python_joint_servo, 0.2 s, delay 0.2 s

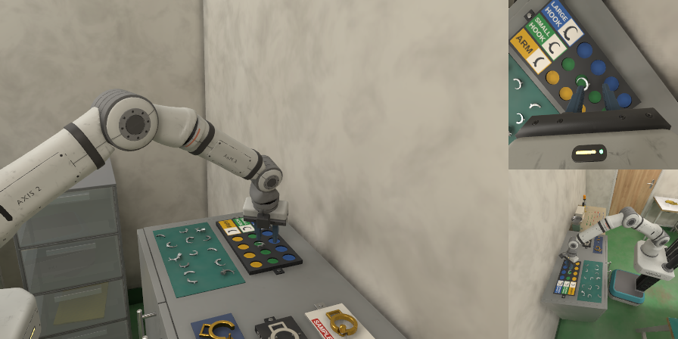R joints -27 55 69 19 42 128, 695 376 47, 13 31 -94, 92 -40 -1, 34. Torso joints 565. Base. Camera 449 -590 599, 20 92 -34, 98 -20 2
arm.servo_j([-0.468, 0.962, 1.197, 0.331, 0.741, 2.236])
arm.gripper.move(0.034)
torso.move(0.565)
base.move(0.000, 0.000, 0.000)

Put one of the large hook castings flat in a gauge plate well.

arm.servo_j([-0.451, 0.994, 1.151, 0.437, 0.829, 1.872])
